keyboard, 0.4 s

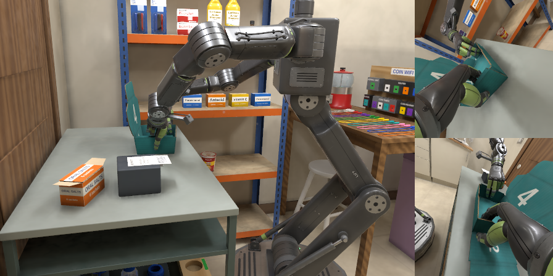R -153 338 1367, 19 94 -29, -16 -26 -95, 25, tips 15 27 124, 24 67 125, 6 67 125, -10 40 66, -21 39 59. L -177 339 1151, -26 95 17, -6 16 -98, 8, tips 15 -38 122, 24 -62 125, 3 -59 124, -10 -43 56, -22 -42 51. Base. Camera 372, 0 26 97, 100 -2 0

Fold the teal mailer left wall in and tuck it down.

R> w1 L> w1 k4 j1 z6 thumb -1 12 3 index 1 -8 1 middle -2 -8 2
